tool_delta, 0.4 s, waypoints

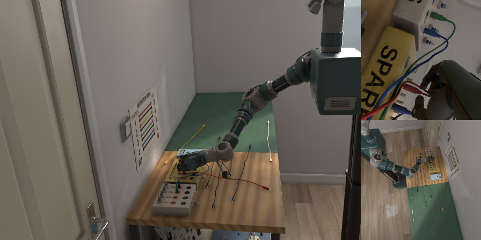R -57 772 1488, -64 36 67, -73 -1 -69, 5, tips 18 33 106, 18 61 108, 7 44 74, -10 40 65, -21 39 59. Base. Camera 851, -3 34 94, 100 8 0

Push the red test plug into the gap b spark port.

R500500500500500500495t500504500i500493500m500500500r500500501l500500500 B500500500
